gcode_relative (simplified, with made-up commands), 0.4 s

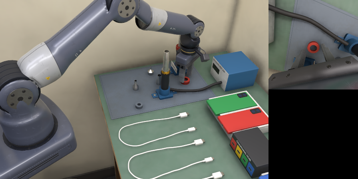R 679 -82 32, 0 1 -100, -98 -19 0, 50. Base. Camera -59 -662 760, 47 59 -66, 77 -64 -2

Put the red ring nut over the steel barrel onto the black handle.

G91 G1 X-0.3 Y0.2 Z-10.2
